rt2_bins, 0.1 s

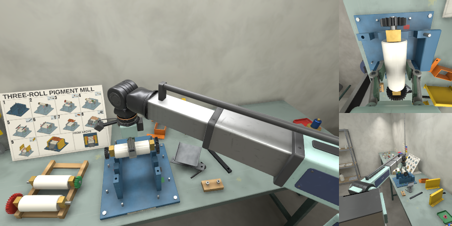R 606 -493 160, 0 0 -100, 0 -100 0, 49. Base. Camera 577 -21 648, -18 -79 -58, -98 22 1

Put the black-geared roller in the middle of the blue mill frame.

0 128 128 128 128 128 128 151 128 128 128
